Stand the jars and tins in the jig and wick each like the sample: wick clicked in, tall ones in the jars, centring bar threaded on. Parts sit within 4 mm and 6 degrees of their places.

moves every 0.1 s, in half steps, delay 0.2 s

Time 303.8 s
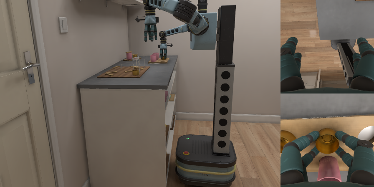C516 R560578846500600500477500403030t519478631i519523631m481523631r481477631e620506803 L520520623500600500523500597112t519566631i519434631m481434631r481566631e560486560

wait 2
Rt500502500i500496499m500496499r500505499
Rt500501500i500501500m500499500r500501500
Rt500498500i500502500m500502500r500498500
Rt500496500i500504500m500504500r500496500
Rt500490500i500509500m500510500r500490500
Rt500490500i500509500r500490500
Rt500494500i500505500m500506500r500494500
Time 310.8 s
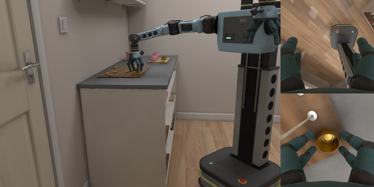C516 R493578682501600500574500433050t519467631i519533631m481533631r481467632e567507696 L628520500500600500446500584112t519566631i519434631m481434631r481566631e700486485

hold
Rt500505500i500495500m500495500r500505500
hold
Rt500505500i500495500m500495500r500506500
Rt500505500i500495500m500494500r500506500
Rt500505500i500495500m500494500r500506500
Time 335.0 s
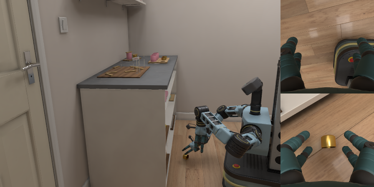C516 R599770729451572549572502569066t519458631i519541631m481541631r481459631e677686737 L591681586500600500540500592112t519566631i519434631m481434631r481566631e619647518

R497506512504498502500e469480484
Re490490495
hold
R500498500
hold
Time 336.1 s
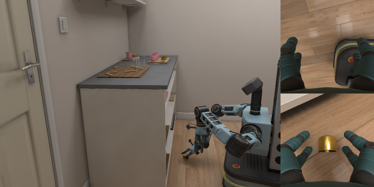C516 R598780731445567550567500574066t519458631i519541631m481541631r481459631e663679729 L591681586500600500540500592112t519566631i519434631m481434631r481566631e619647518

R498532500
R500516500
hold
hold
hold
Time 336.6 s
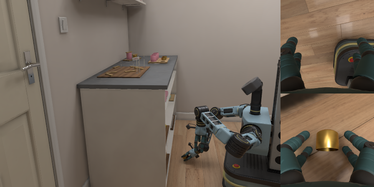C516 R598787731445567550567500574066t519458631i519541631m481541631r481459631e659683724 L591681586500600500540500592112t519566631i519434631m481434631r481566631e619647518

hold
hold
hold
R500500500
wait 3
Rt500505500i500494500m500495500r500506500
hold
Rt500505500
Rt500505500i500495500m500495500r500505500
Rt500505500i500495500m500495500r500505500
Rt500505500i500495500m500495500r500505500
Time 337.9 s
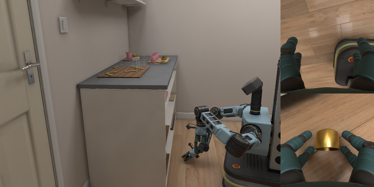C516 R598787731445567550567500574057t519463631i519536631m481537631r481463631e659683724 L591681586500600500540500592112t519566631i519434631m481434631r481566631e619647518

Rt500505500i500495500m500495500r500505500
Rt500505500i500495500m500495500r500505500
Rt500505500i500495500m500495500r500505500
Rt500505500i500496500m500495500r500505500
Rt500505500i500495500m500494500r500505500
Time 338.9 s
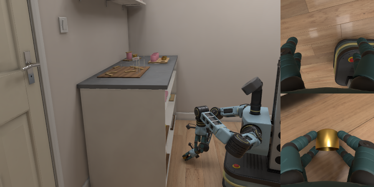C516 R598787731445567550567500574038t519473631i519527631m481527632r481474631e659683724 L591681586500600500540500592112t519566631i519434631m481434631r481566631e619647518

hold
hold
R500498500
R500490500
R502480500
R504466498
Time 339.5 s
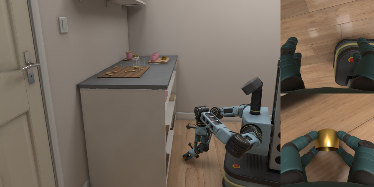C516 R598787731445567550567500574035t519475631i519526631m481526631r481474631e659683724 L591681586500600500540500592112t519566631i519434631m481434631r481566631e619647518

R508454495
R511440491i500494498m500495499r500506498e520462530
R513436489t500504499i500493498m500494499r500507498e527464534
R511444491i500492498m500493499r500508498e533474535
R509458493t500505499e524482524
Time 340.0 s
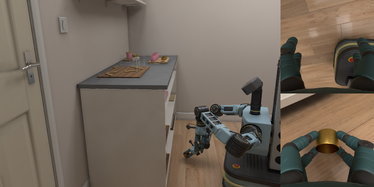C516 R599780730445567550567500574032t519476630i519525631m481525630r481475631e660677727 L591681586500600500540500592112t519566631i519434631m481434631r481566631e619647518

R504476494i500492498e515494513
hold
hold
R500498500
hold
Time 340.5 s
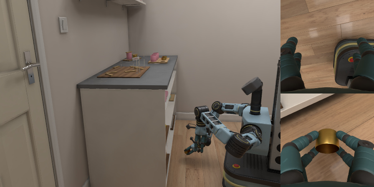C516 R601772729445567550567500574032t519477630i519524631m481524631r481476631e665674732 L591681586500600500540500592112t519566631i519434631m481434631r481566631e619647518

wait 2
R508476497493504491500e517482515
R515454493485510485500e530464526
R519434491478514478500e541456533
R521428490474516476500e547456534
R521426490472516474500e550464532
R521428490472518476500e546474528
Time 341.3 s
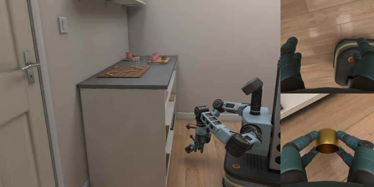C516 R603767728452574548570500571032t519477630i519524631m481524631r481476631e668670735 L591681586500600500540500592112t519566631i519434631m481434631r481566631e619647518

R517436489476524480500
R513448491479534484500
R511458493481540488500
R509462493483544489500
R510462495483544491500
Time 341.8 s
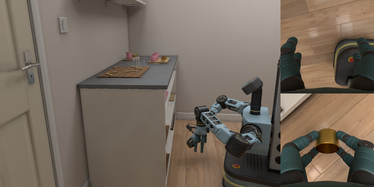C516 R607753726471587539580500560031t519477630i519524630m481524631r481476630e676664740 L591681586500600500540500592112t519566631i519434631m481434631r481566631e619647518

R509462493483544491500
R510464495483544493500
R510464495480544494500
R510464495480544496500
R510464497480544496500
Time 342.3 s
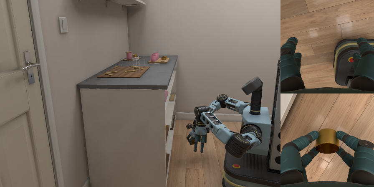C516 R609747724487593535594500535031t519477630i519524630m481524631r481476630e676662740 L591681586500600500540500592112t519566631i519434631m481434631r481566631e619647518

R510464497482542497500
R512464497482542499500
R512464497482544501500
R512464497482544503500
R512464495482544503500
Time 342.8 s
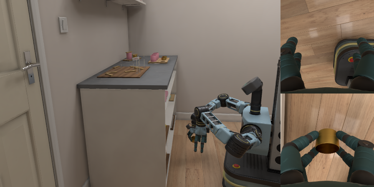C516 R611740723499597524600500505031t519477630i519524630m481524631r481476630e678660741 L591681586500600500540500592112t519566631i519434631m481434631r481566631e619647518

R512464497482542503500e523486508
R512464495482542505500
R512464497481544507500
R514464495481544507500
R514464497481544507500
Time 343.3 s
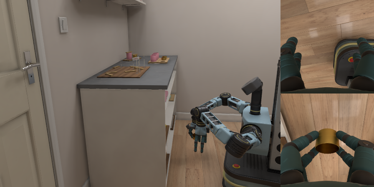C516 R614732722502600509596500471031t519477630i519524630m481524631r481476630e683658742 L591681586500600500540500592112t519566631i519434631m481434631r481566631e619647518

R514464495483542509500
R514466495483542511500
R514466495485544511500
R516466495485544511500
R516466495485544513500
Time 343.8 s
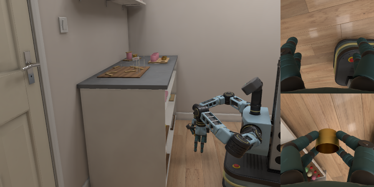C516 R617724721497600497582500443031t519477630i519524630m481524631r481476630e691658745 L591681586500600500540500592112t519566631i519434631m481434631r481566631e619647518

R514464495487542515500
R514464495487542515500
R514466495489542515500
R517466493489544515500
R517466493491544515500
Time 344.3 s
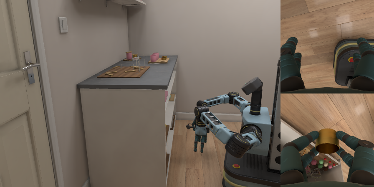C516 R620717720485598489561501421031t519477630i519524630m481524631r481476630e701658747 L591681586500600500540500592112t519566631i519434631m481434631r481566631e619647518

R517464493491544517500
R517466493493542517500
R517466493495542518500
R515466491495542518500
R515466491497544518500
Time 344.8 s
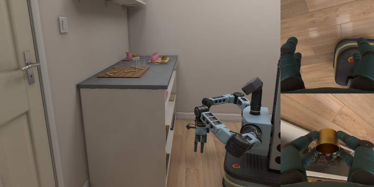C516 R622711719472595489536500407031t519477630i519524630m481524631r481476630e712659747 L591681586500600500540500592112t519566631i519434631m481434631r481566631e619647518

R515466491497542518500
R510476495499530514500
R506486496
Rt499503500i500491498r500508498
hold
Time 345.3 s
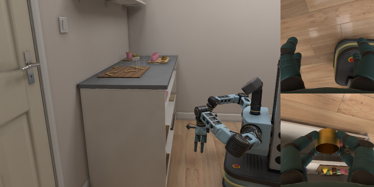C516 R625704717457590498505500400031t519477630i519524630m481524631r481476630e719661746 L591681586500600500540500592112t519566631i519434631m481434631r481566631e619647518

hold
hold
L500498500
R500494500e500490500 L500494500e500494500
R500486500e500482500 L500486500e500486500
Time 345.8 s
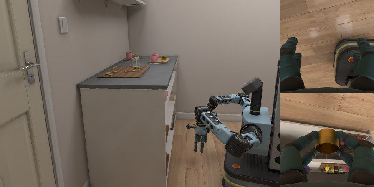C516 R625703717456590499502500400031t518476631i519524631m481524631r481476630e720661746 L591681586500600500540500592112t519566631i519434631m481434631r481566631e619647518

R500476500e500474500 L500478498e500478500
R502468500e500468500 L500468498e500470500
R502460500e500460500 L502460498e500462500
R502452500e500454500 L502452500e500454500
R500446498e498450500 L502446500e500448502
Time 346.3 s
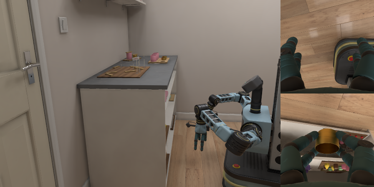C516 R625700717456590499502500400031t518476631i519524631m481524631r481476630e720657746 L590678586500600500540500592112t519566631i519434631m481434631r481566631e619644518

R500440498e498450500 L500440500e498446502
R500438500e498446500 L500438500e498444502
R502440500e498444500 L500440500e498444502
R502442500e500444500 L502442500e500444500
R502444500e498446500 L502444500e500444500
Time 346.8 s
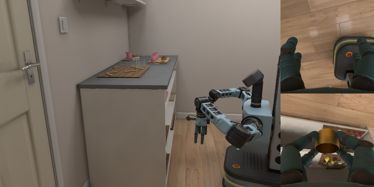C516 R625689717456590499502500400031t518476631i519524631m481524631r481476630e720647746 L590667586500600500540500592112t519566631i519434631m481434631r481566631e619634519

R500444500e498444500 L502444500e500444500
R500444500e498444500 L500446500e500444500
R500444500e498444500 L500444498e500446500
R500446500e498446500 L500446498e500446500
R502444500e498446500 L502444498e500446500
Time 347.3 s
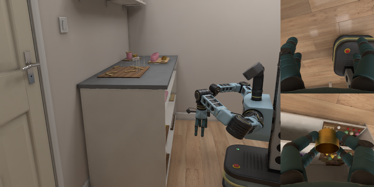C516 R625676717456590499502500400031t518476631i519524631m481524631r481476630e720636746 L591655586500600500540500592112t519566631i519434631m481434631r481566631e618623519

R502446500e500446500 L502446500e500446500
R502446500e500446500 L502446500e500446500
R500444498e498446500 L500444500e500446502
R500450498e498450500 L500452500e500450500
R500452498e498452500 L500452500e500452500
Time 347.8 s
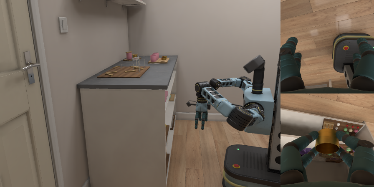C516 R625666717456590499502500400031t518476631i519524631m481524631r481476630e720625746 L591644586500600500540500592112t519566631i519434631m481434631r481566631e619612519

R502454500e500454500 L502456500e500454500
R502452500e500454500 L502452498e500454500
R502452500e500452500 L502452498e500454500
R500450500e498452500 L502450498e498452500
R500446500e498448500 L500446500e498446500
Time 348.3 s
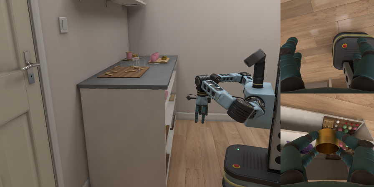C516 R625655717456590499502500400031t518476631i519524631m481524631r481476630e720615746 L591634586500600500540500592112t519566631i519434631m481434631r481566631e619602519

R500444500t500504499r499508498e498444500 L500444500e498444500
R502442500e500440500 L500442500e500440500
R502440498e500440500 L502440500e500440500
R502438498e498440500 L502440500e500440500
R502438498e498440500 L502438500e500440500
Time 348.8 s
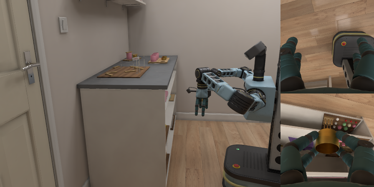C516 R625644717456590499502500400031t519476631i519524631m481524631r481476630e720604746 L590623586500600500540500592112t519566631i519434631m481434631r481566631e618591519

R500442500e498442500 L502444498e500442500
R500440500e498442500 L502440498e500442500
R500442500e498442500 L502442498e500442500
R502442500e500442500 L500442500e500442502
R502448500e500446500 L500448500e500446502
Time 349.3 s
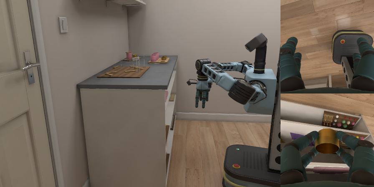C516 R625632717456590499502500400031t519476631i519524631m481524631r481476630e720592746 L591610586500600500540500592112t519566631i519434631m481434631r481566631e619579519

R502448500e500450500 L500448500e498450502
R502448498e498450500 L502446500e498450500
R502446498e498446500 L502446498e500446500
R502446498e498446500 L502446498e500446500
R500444500e498446500 L502446498e500446500
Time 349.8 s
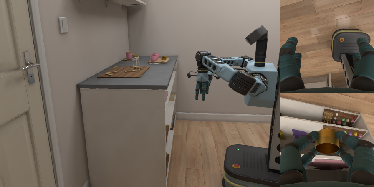C516 R625621717456590499502500400031t519476631i519524631m481524631r481476630e720581746 L590599586500600500540500592112t519566631i519434631m481434631r481566631e618568519

R500446500e498446500 L502446500e500446500
R500446500e498446500 L502448500e500446500
R502448500e500446500 L502450500e500448500
R502454500e500450500 L500454500e500450500
R502462500e500454500 L500460498e500454498
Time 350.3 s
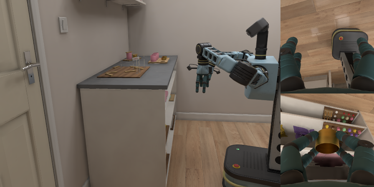C516 R625610717456590499502500400031t519476631i519524631m481524631r481476630e720570746 L591589586500600500540500592112t519566631i519434631m481434631r481566631e619557519

R502468498e500462500 L500468498e500462498
R502478498e498474500 L502478498
R502486498e498486500 L502486500
hold
hold
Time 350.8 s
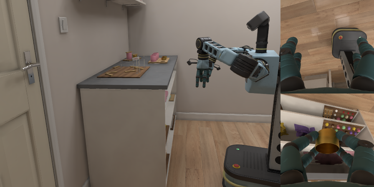C516 R625604717456590499502500400031t519476631i519524631m481524631r481476630e720561746 L590582586500600500540500592112t519566631i519434631m481434631r481566631e619548518

Ri499492498m499494499r499508498
Ri499492498m499494499r499508498
Ri499491498m499494499r499508498
Ri499491498m499494499r499508498
Ri499491498m499494499r499508498
R502492500i499491498m499494499r499508498e498492500 L502492498e500494500
R502482500i499491498m499494499r499508498e498482500 L502482498e500484500
R502470500i499491497m499494498r499508497e498470500 L502470498e500472500
R502460498i499491497m499494499r499508498e498458500 L502460500e500460500
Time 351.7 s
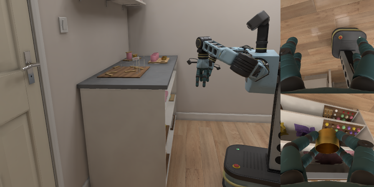C516 R625603717456590499502500400031t519476631i519524631m481524631r481476630e720560746 L590581586500600500540500592112t519566631i519434631m481434631r481566631e619547518

R502448498i499491497m499494499r499508498e498452500 L502448500e498452502
R500436498i499492498m499494499r499508498e496446500 L502438500e498444502
R502432498i499492498m499494499r499508498e496442500 L502434498e498440502
R502434500i499492498m499494499r499508498e498440500 L502434498e500438502
R502438500i499491498m499494499r499508498e498442500 L502438498e500440502
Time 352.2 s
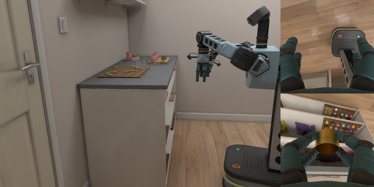C516 R625595717456590499502500400031t519476631i519524630m481524631r481476630e720552746 L590573586500600500540500592112t519566631i519434631m481434631r481566631e619539518

R502442500i499491498m499494499r499508498e498444500 L502442500e500442502
R500446500i499491497m499494498r499508498e498446500 L500446500e500446502
R500452500i499491497m499494498r499508498e498450500 L500452500e498452500
R502450500i499491497m499494498r499508498e498450500 L502450498e498450500
R502446498i499492498m499494499r498508498e498446500 L502446498e500446500
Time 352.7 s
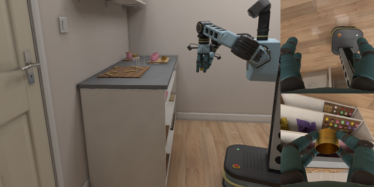C516 R625583717456590499502500400031t519476631i519524631m481524631r481476630e720541746 L591561586500600500540500592112t519566631i519434631m481434631r481566631e619527519

R502444498i499492498m499494499r498508498e498446500 L502444498e500444500
R502442498i499492498m499494499r498508498e498444500 L502444500e500444502
R502448500i499492498m499494499r498508498e498448500 L502448500e498448500
R502444500i499492498m499494499r498508498e498444500 L502444500e500444502
R502448500i498492498m499494499r498508498e498448500 L502446498e500446500
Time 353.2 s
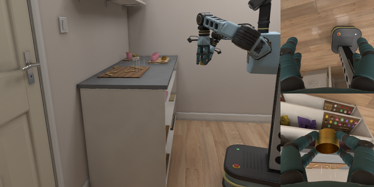C516 R625571717456590499502500400031t519476631i519524630m481524631r481476630e720530746 L590549586500600500540500592112t519566631i519434631m481434631r481566631e619517519

R502444498i498491498m499494499r498508498e498446500 L502444498e500446500
R502446498i498491498m499494499r498508498e498446500 L502446498e498446500
R502442498i498491497m499494498r498508498e498442500 L502444500e498444502
R502444500i498491497m499494498r498508498e498444500 L502446500e500444500
R502446500i498491497m499494498r498508498e498446500 L502446500e500446500
